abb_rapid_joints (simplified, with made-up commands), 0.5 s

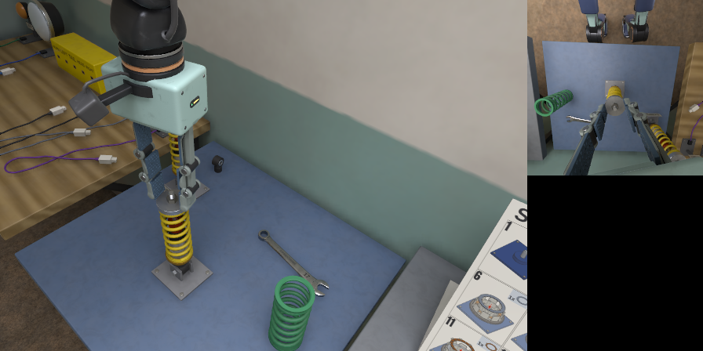R joints -11 20 -18 115 9 46 156, 456 -30 204, 0 1 -100, -21 98 1, 39. Torso joints 250. Base. Camera 214 -333 569, 63 40 -66, 58 -81 6
MoveAbsJ [-11.2,20.2,-18.1,114.8,9.1,46.1,155.6], v10, fine, tool0;
g_MoveTo 38.8;
Set_torso [250.1];
Set_base [0.0,0.0,0.0];

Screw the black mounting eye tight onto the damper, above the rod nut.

MoveAbsJ [-10.6,15.4,-17.1,105.8,5.2,59.4,145.3], v200, fine, tool0;
Set_base [-0.2,0.0,0.0];
